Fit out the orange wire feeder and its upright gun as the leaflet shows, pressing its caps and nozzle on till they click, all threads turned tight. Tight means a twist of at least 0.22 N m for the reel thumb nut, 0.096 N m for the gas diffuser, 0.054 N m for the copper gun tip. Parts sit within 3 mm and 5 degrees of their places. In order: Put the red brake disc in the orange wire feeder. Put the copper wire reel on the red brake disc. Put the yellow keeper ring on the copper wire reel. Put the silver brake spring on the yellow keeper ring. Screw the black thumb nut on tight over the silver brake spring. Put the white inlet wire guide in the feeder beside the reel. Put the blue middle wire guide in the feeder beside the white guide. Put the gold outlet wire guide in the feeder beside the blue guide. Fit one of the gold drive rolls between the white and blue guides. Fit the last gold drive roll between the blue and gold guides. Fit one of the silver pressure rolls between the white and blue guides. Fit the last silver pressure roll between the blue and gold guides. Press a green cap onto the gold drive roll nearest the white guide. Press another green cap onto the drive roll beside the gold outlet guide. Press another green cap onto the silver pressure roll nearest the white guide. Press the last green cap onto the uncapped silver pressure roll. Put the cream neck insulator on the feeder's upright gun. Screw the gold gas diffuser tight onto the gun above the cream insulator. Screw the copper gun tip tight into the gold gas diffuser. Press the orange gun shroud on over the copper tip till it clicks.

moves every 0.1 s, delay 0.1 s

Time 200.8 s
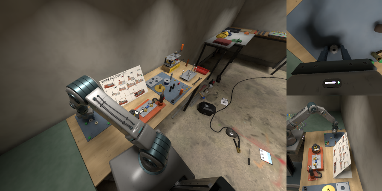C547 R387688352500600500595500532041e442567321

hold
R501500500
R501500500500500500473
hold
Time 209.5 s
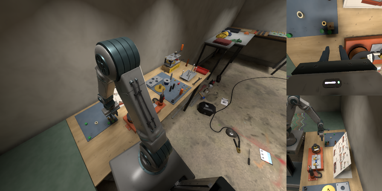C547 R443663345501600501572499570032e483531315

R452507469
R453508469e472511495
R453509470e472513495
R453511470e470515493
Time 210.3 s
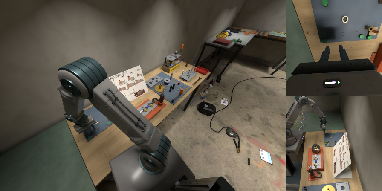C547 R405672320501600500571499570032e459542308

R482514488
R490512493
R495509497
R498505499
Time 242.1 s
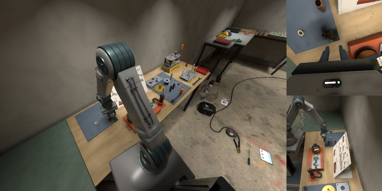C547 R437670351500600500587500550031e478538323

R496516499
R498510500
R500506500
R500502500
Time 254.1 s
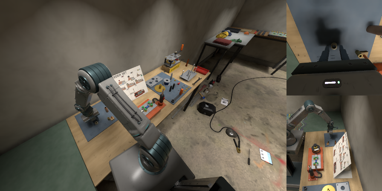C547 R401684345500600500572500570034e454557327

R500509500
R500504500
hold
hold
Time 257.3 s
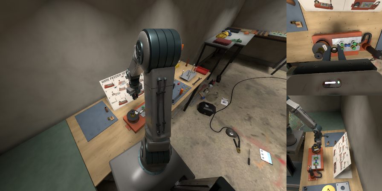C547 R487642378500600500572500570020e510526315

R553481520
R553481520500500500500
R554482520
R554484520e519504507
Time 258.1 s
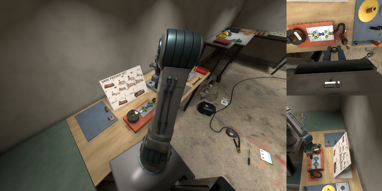C547 R530628394499600500572500570020e524527317

R525502510
R516505506
R508506503
R503505501
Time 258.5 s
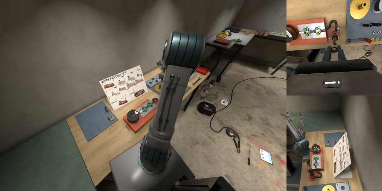C547 R541628399499600500572500570020e528530321

hold
hold
hold
hold
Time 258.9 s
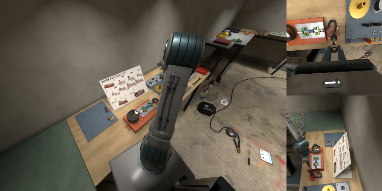C547 R542629399500600500572500570020e528530322

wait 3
R500502500
R499504500
R498506499
R499506499
R500506499
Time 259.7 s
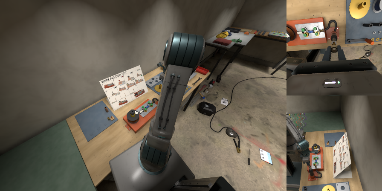C547 R542631399500600500572500570020e528530322

R500506500
R500506500
R500506500
R500506500
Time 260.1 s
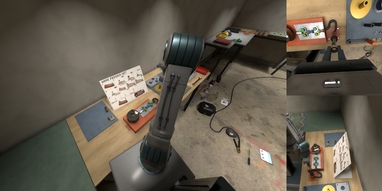C547 R542633399500600500572500570020e529531323

R500506500
R500506500
R500506500
R500506500
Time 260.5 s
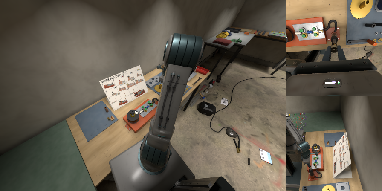C547 R542636399500600500572500570020e529532324

R500506500
R500506500
R500506500
R500506500
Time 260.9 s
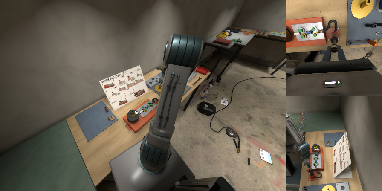C547 R542638399500600500572500570020e529532325

R500506500
R500505500
hold
hold
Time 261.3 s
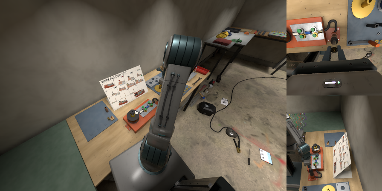C547 R542641399500600500572500570020e530533327

R500500500500500500511
R500499500
R500493500
R498487499
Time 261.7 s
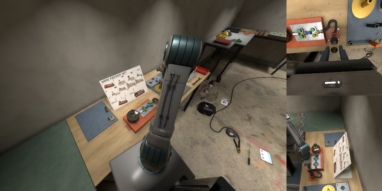C547 R542641399500600500572500570031e530533327

R489482496500498500500
R476483491500496500500
R461490486500493500500
R451499482500490500500
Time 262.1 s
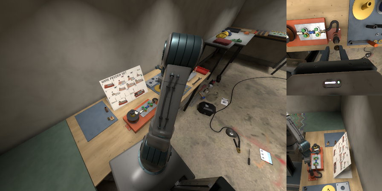C547 R537635397500600500570500571031e527530322

R447507480500488500500
R446510480500486500500
R446512481499485500500
R447513481499485500500
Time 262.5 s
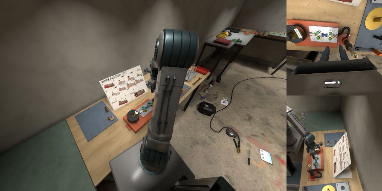C547 R517636389500600501558500582031e520527317

R447514481500485501500
R447514480500484501500
R448515481500483500500
R448516481500483500497
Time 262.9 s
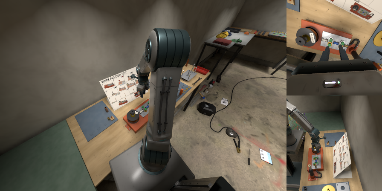C547 R496642381500600500539500592031e515527316

R448517481500483500500
R448516481500484500500
R448517481500483500500
R448517481500484501500
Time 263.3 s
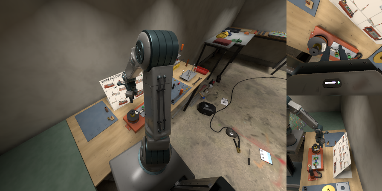C547 R475648373500600500516500599028e508528320

R449518481500484501500
R449519482500484500500e478513519
R449520482500484500500e475515519
R449521482500486500500
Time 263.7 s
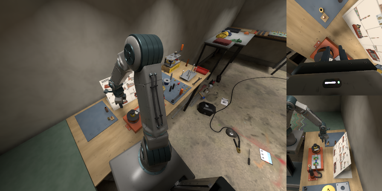C547 R454655366500600500493500600028e499532326

R450523482500487501500
R452525482500487501500
R461524485500489500500
R470521489500492500500
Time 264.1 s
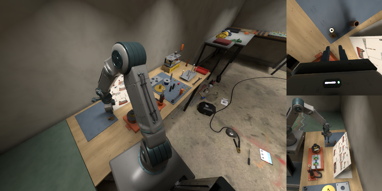C547 R434665358500600500474500597028e486540332

R481517493
R490514496
R496509499
R498505500
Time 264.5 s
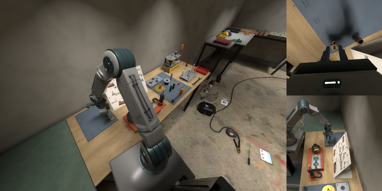C547 R425672354500600500467500594028e478545335

R500503500
hold
hold
hold
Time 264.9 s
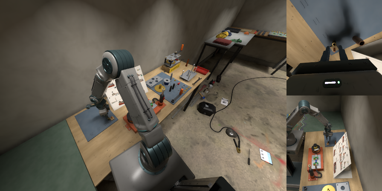C547 R425674354500600500467500595028e477546336

hold
R500506500
R500515499
R500525499
R501530500
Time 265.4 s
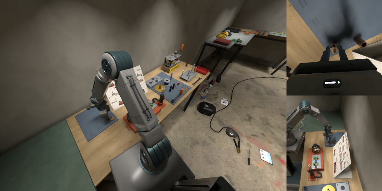C547 R425678354500600500467500594028e475548336

R501527500
R500519500
R500511500
R500506500
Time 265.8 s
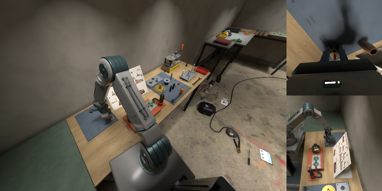C547 R425687354500600500467500595028e470554339

hold
hold
R500500500500500500472
hold
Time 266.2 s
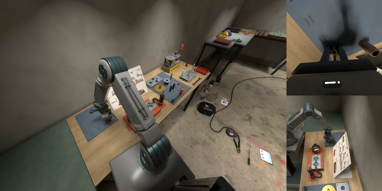C547 R425688354500600500467500595025e469555340

hold
R500500500
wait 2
R500493500
R501485500
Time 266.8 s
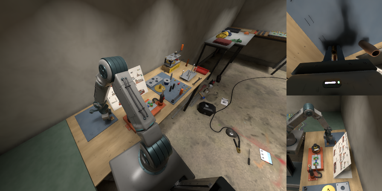C547 R425688354500600500467500595015e469555340

R506475502500501500500
R512468504500503500500
R522462508500507500500
R532461512500510500500
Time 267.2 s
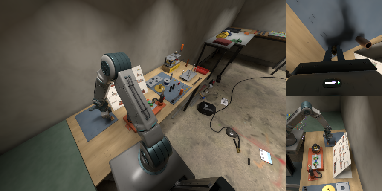C547 R427680355500600500469500595015e475549337

R540463514500512500500
R543467516500512500500
R545470516499513500500
R546472517499514500500
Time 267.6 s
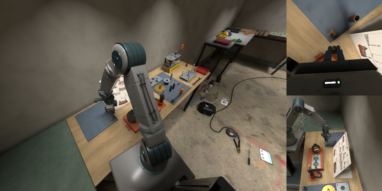C547 R442665360500600500484499599015e490538331

R548474518500514500500
R547475518500514499500
R548476517500515499500
R548477518500515500500
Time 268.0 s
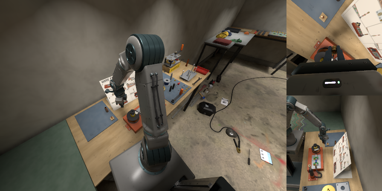C547 R460654368499600500503500600015e502531324

R549478518500515500500
R549478518500515500500
R549479519500515499500
R550479518500515499500
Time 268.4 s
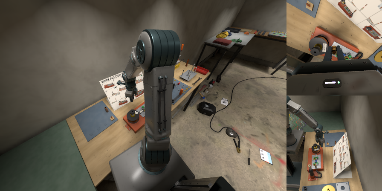C547 R480645375499600500524500597015e510527317

R550480518500515500500
R549480518500515500500
R550481519500515500500
R550482519500514499500
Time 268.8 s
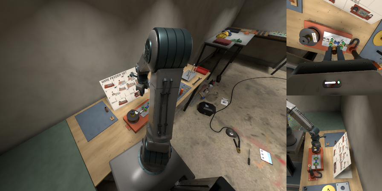C547 R500637383499600500544500590015e516526314

R550483519500514500500
R550484519500513500500
R551485519500512500500
R551488518500511499500
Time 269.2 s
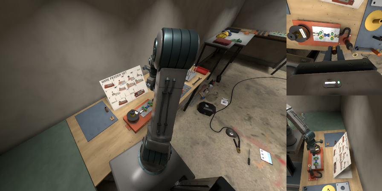C547 R520630391499600500561500579015e520526315

R544492516500509499500
R535498513500507500500
R523503509500504500500
R515506506e510505507
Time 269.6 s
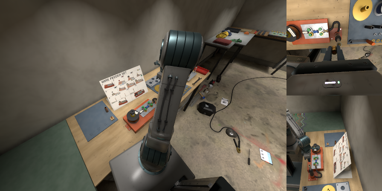C547 R538626397500600500571501571015e525529319

R507506503
R503505501
hold
hold
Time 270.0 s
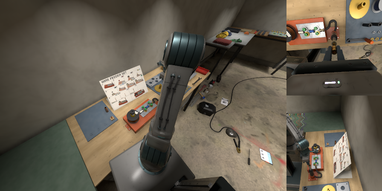C547 R542628399500600500572500570015e528530322

hold
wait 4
R500501500
R500504499
R500506499
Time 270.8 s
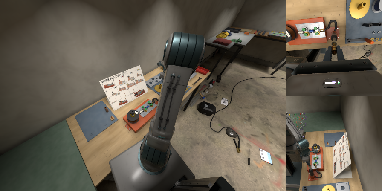C547 R542629399500600500572500570015e528530322

R500506500
R500505500
R500506500
R500506500
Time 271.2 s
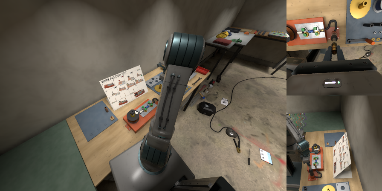C547 R542631399500600500572500570015e529531322

R500506500
R500505500
R500506500
R500506500
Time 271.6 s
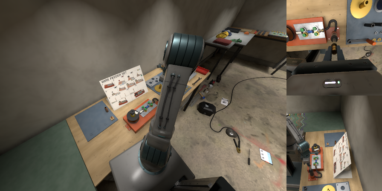C547 R542634399500600500572500570015e529531323

R500506500
R500504500
R500500500
hold
hold
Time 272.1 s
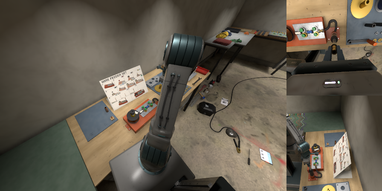C547 R542635399500600500572500570015e529532324

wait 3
R500500500500508500506
R500500500500518500500
R500500500500533500500
R499500500500546500500
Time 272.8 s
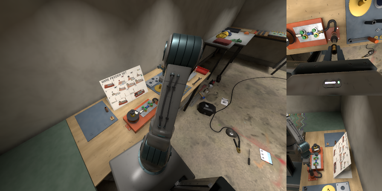C547 R542635399500600500579500562015e528532324

R499500500500553500500
R499500500500555500500
R499500500500555500500
R499500500500555500500
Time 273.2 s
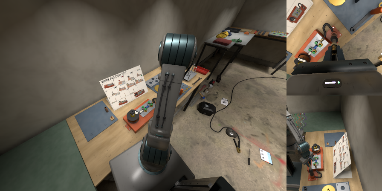C547 R542635399500600500600500498015e524531325

R499500500500555500500
R499500500500555500500
R499500500500555500500
R499500500500555500500
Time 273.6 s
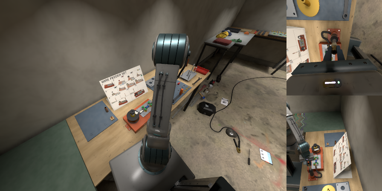C547 R542636399500600500570500429015e520532326

R499500500500555500500
R499500500500555500500
R499500501500555500500
R499500501500555500500
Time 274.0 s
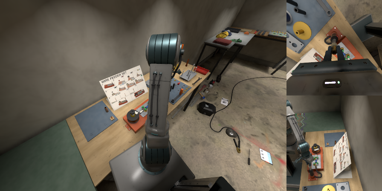C547 R542636399500600500502500400015e515532328

R499500501500555500500e491502503
R499500501500555500500
R499500501500555500500
R499500501500555500500
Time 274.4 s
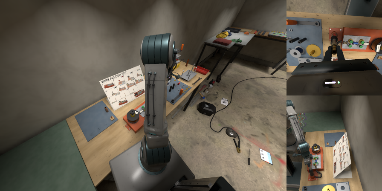C547 R542636399500600500432500427015e511533329

R499500501500555500500
R499500501500552500500
R499500501500534500500
R499500501500514500500
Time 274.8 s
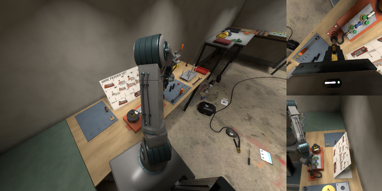C547 R542636399500600500400500493015e506534331

hold
hold
R500500500500500500500
hold
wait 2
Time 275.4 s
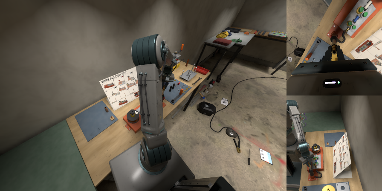C547 R542636399500600500400500507015e505535331

R499500500500500500510
hold
hold
hold
R501500500500499500500
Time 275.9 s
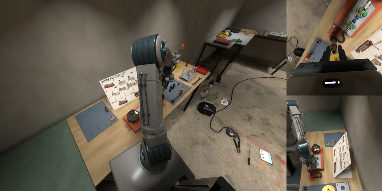C547 R542636399500600500400500507025e505535331

R501500500500493500500
R500500500500485500500
R500500500500469500500
R500500500500454500500
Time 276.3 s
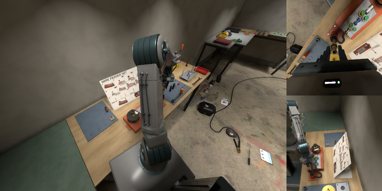C547 R542636399500600500400500493025e506534331

R500500500500445500500
R500500500500442500500
R500500500500442500500
R500500500500442500500
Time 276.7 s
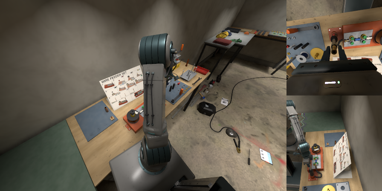C547 R542636399500600500433500426025e510533329

R500499500500442500500
R500500499500442500500
R500500500500442500500
R500500500500442500500
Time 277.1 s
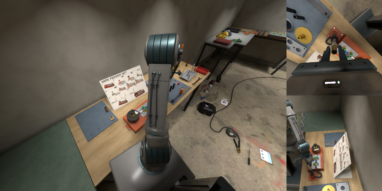C547 R542636399500600500507500400025e515532328

R500500500500442500500
R500500500499442500500
R500500500499441500500
R500500500500441500500
